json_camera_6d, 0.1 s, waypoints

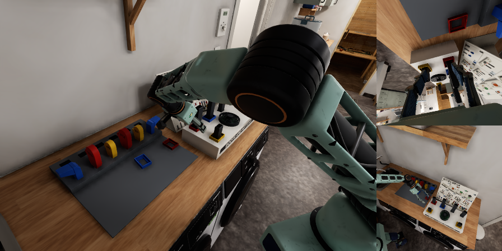R 24 -4 778, 35 33 88, -78 -42 46, 75. Base. Camera 604, 9 -81 -58
{"arm": {"position": [0.024, -0.004, 0.778], "rotation": [-0.517, 0.849, -0.112, -0.783, -0.416, 0.462], "gripper": 0.075}, "base": [0.000, 0.000, 0.000]}

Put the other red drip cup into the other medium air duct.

{"arm": {"position": [-0.029, 0.008, 0.789], "rotation": [-0.516, 0.849, -0.111, -0.785, -0.417, 0.458], "gripper": 0.075}, "base": [0.000, 0.001, 0.000]}
